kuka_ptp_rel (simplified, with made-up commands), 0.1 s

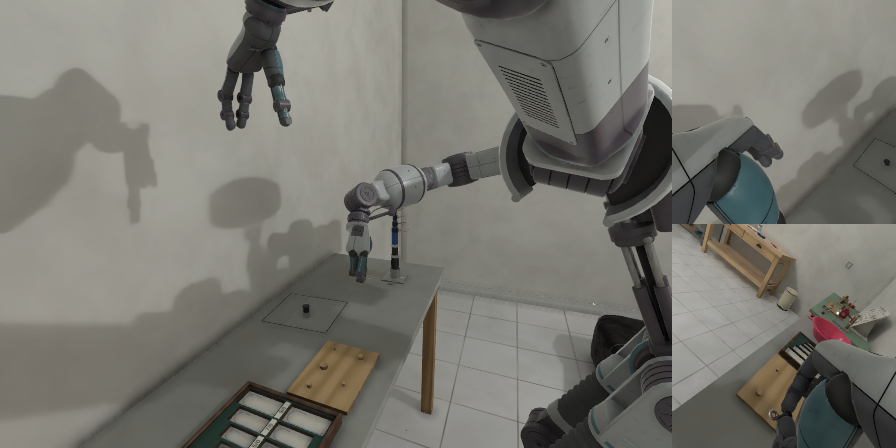R joints 94 29 -90 102 104 -57 -52, 551 110 179, -1 5 -100, -43 90 5, 0, tips 24 43 133, 27 70 135, 9 56 79. L joints 31 110 17 119 101 -72 35, 544 426 638, 0 0 -100, -100 0 0, 119, tips 21 14 152, 30 -130 154, 6 -130 154. Torso joints 497. Camera -7 860 622, 63 -73 -28, -77 -64 -5

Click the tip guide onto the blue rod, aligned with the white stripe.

R: PTP_REL {A1 0.50, A2 2.17, A3 0.89, A4 0.83, A5 0.31, A6 -0.54, A7 0.86}
L: PTP_REL {A1 -0.08, A2 0.00, A3 -0.01, A4 -0.04, A5 -0.01, A6 0.05, A7 -0.03}
